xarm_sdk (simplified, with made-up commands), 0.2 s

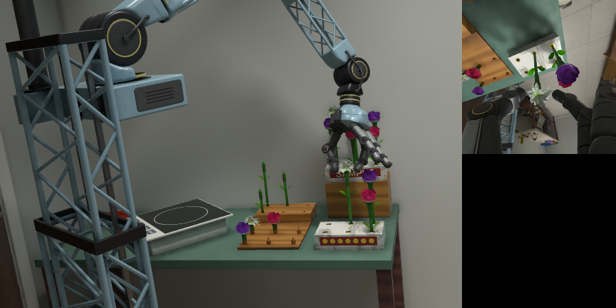R 601 -255 226, -41 -15 -90, 12 -99 11, 52, tips 0 -39 176, 30 115 165, 0 37 178, -30 118 163. Camera -715 -1321 666, 63 75 -21, 74 -66 -13
arm.set_servo_cartesian([601.4, -255.5, 225.9, 173.2, 25.0, 3.8])
arm.set_gripper_position(291)
arm.move_thumb(0.0, -38.8, 176.0)
arm.move_index(30.3, 115.2, 165.1)
arm.move_middle(0.0, 36.7, 178.4)
arm.move_ring(-30.3, 118.0, 162.6)

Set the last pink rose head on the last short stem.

arm.set_servo_cartesian([601.5, -255.5, 229.7, 173.2, 24.9, 3.8])
arm.move_thumb(0.0, -39.6, 176.0)
arm.move_index(30.3, 124.6, 156.3)
arm.move_middle(0.0, 36.4, 178.4)
arm.move_ring(-30.3, 124.0, 157.6)
